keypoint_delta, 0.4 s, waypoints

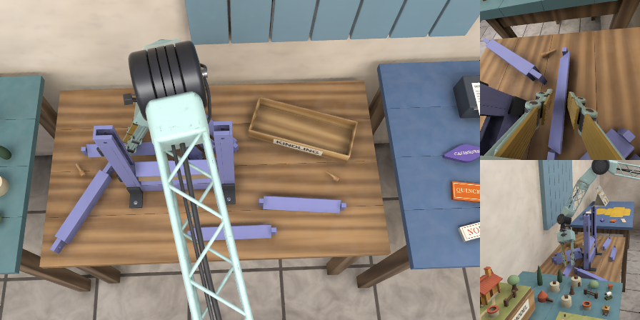R -357 1381 606, -49 84 -25, -4 26 96, 37. Camera 1428, 0 93 37, 100 0 0

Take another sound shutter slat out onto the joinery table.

R556427509498501509500495475
